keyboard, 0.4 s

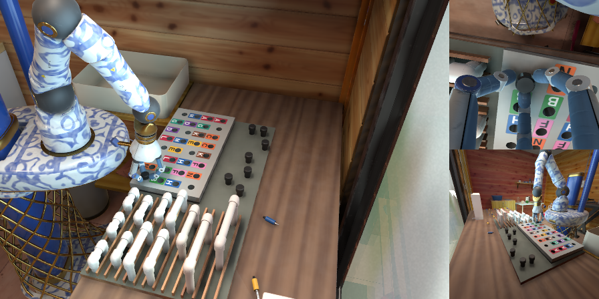R -241 865 883, -14 99 1, 57 7 82, 25, tips 0 -21 145, 19 11 145, -16 10 143. Base. Camera 920, 0 65 76, 100 -1 0

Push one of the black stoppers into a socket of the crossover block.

> r19 w1 z5 index 1 1 1 middle -1 0 0
